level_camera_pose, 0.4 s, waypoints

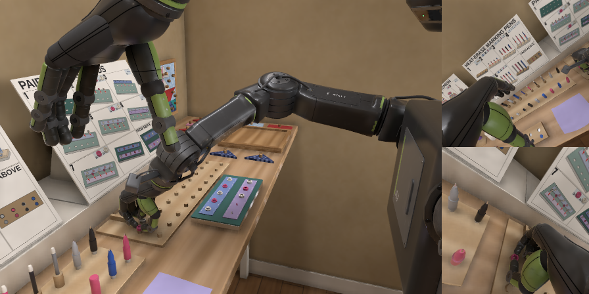R -175 422 636, 0 100 0, -85 0 52, 3, tips 17 32 106, 18 57 107, 7 44 72, -10 40 64, -21 39 58. L -105 108 334, 0 100 0, 94 0 -33, 96, tips 15 12 123, 21 -106 124, 4 -106 125, -13 -107 122, -28 -104 102. Base. Camera 435, 0 34 94, 100 0 0
R456606409500600500415500552003t500500500i500500500m500500500r500500500l500500500 L474527334500600500594500467096t500500500i500500500m500500500r500500500l500500500 B500500500

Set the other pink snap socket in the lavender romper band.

R456606409500600500415500552000t500503499i500497500m500500497r500500497l500501498
